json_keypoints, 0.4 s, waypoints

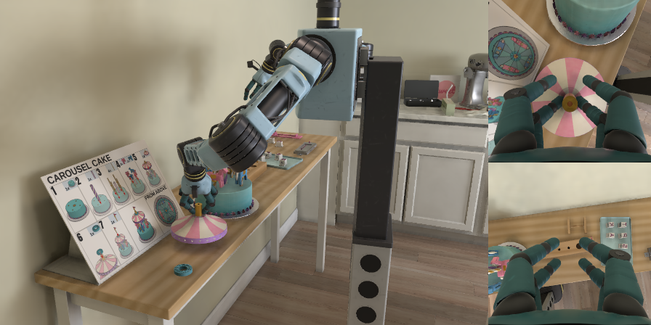R 383 -455 1195, 48 -13 -87, -26 -97 0, 27, tips 19 -22 131, 19 21 131, -19 22 131, -19 -22 131. L 391 128 967, 13 -45 -88, -96 -26 -1, 36, tips 19 26 131, 19 -26 131, -19 -15 130, -19 16 131. Base. Camera -85 1294 1483, 27 -92 -29, -96 -28 0
{"right": {"points": [325.4, -439.4, 1298.4, 389.5, -432.4, 1194.5, 377.2, -477.9, 1194.5], "thumb": [18.6, -21.8, 130.8], "index": [18.6, 21.5, 131.3], "middle": [-18.6, 22.0, 131.0], "ring": [-18.6, -22.1, 130.9]}, "left": {"points": [375.5, 182.6, 1073.0, 363.9, 120.8, 967.1, 418.0, 135.5, 967.4], "thumb": [18.6, 26.1, 131.0], "index": [18.6, -26.2, 130.7], "middle": [-18.6, -14.9, 130.3], "ring": [-18.6, 15.7, 130.5]}, "base": [0.0, 0.0, 0.000]}

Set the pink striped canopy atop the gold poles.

{"right": {"points": [325.3, -439.5, 1298.4, 389.4, -432.6, 1194.5, 377.2, -477.9, 1194.5], "index": [18.6, 21.2, 131.2], "ring": [-18.6, -21.9, 130.9]}, "left": {"points": [370.8, 131.2, 1229.7, 358.4, 69.5, 1123.8, 412.7, 84.4, 1123.7], "thumb": [18.7, 26.2, 131.0], "index": [18.6, -26.4, 130.7], "middle": [-18.6, -1.0, 125.0], "ring": [-18.6, 1.9, 125.4]}}
